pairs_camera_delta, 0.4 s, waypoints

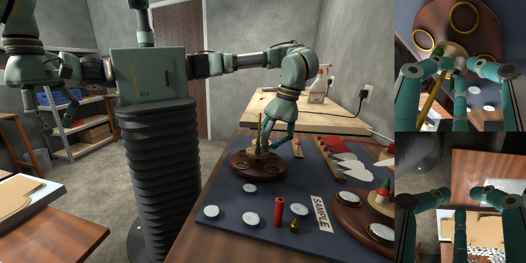R -336 -15 411, 6 94 35, -72 28 -63, 31, tips 0 -23 146, 20 12 147, -20 12 146. L 232 38 573, -18 89 41, 94 28 -19, 21, tips 0 18 146, 16 -10 146, -16 -9 146. Base. Camera 352, -6 -94 -35

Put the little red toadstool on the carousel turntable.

R: position x=+0 y=+0 z=+0 grip=-1 thumb thumb_x=+0 thumb_y=+0 thumb_z=+0 index index_x=+0 index_y=+0 index_z=+0 middle middle_x=+0 middle_y=+0 middle_z=+0 | L: position x=+0 y=-5 z=-2 grip=+3 thumb thumb_x=+0 thumb_y=+2 thumb_z=+0 index index_x=+2 index_y=-1 index_z=+0 middle middle_x=-1 middle_y=+0 middle_z=+0 | base forward=+0 left=+0 turn_left=+0.0
